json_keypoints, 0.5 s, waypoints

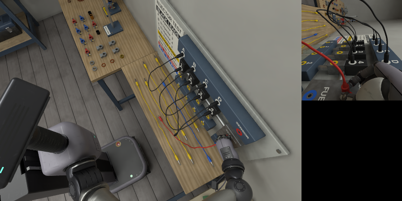R 596 -254 1128, 60 23 -77, -1 96 28, 1, tips 13 30 104, 14 50 105, 6 37 53, -8 36 47. Base. Camera 342 -254 1819, 10 38 -92, 89 -44 -8
{"arm": {"points": [524.4, -280.9, 1220.2, 596.2, -263.9, 1125.0, 596.0, -243.9, 1130.7], "thumb": [13.0, 30.3, 103.9], "index": [14.0, 50.0, 105.1], "middle": [5.5, 37.5, 52.8], "ring": [-8.2, 36.5, 46.8]}, "base": [0.0, 0.0, 0.000]}

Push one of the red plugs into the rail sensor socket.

{"arm": {"points": [528.6, -292.9, 1213.6, 601.4, -262.9, 1122.5, 601.4, -244.6, 1130.7], "thumb": [14.1, 57.3, 91.0], "index": [18.1, 23.0, 91.0], "ring": [-8.2, 35.7, 47.5]}, "base": [0.0, 0.1, 0.000]}
